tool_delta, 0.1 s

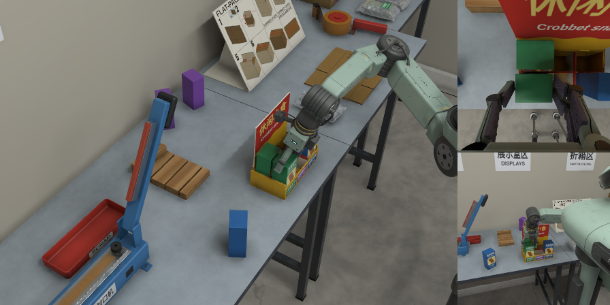R 171 1178 1255, -25 95 17, 54 -1 84, 67. Base. Camera 2098, 1 68 74, 100 -1 0

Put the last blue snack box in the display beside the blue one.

R507499478500500500500 B500500500
